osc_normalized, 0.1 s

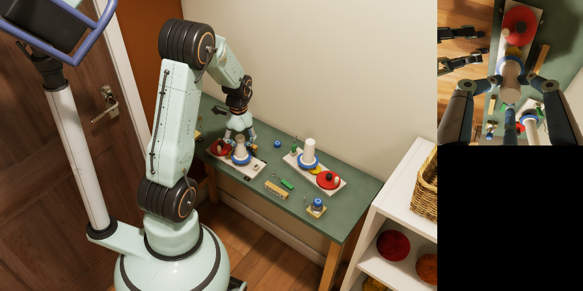R 378 -32 115, 0 0 -100, 82 -57 0, 28, tips 0 -22 145, 19 11 145, -19 11 145. Camera -491 -407 1100, 61 32 -73, 39 -92 -8

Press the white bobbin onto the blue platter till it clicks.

[0.000, 0.000, -0.015, 0.000, 0.000, 0.000, 0.81, 0.000, 0.000, 0.000, -0.005, 0.010, 0.002, 0.000, 0.000, 0.000]
